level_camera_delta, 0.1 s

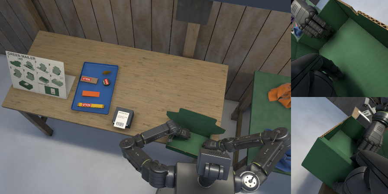R 357 1765 454, -6 100 -4, -94 -4 34, 5, tips 13 37 103, 17 54 104, 3 55 104, -10 55 102, -23 54 91. L 200 1775 545, -7 99 15, -97 -10 21, 39, tips 12 -14 105, 17 -65 106, 4 -65 105, -11 -66 102, -23 -67 92. Base. Camera 2594, -2 90 43, 100 2 0

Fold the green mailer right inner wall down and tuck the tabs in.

R500514502495500497495t502517493i500494498m500499500r500499500l501499501 L501509498501501502505t501499500i502490501m500500501r500499500l500500500 B500500500
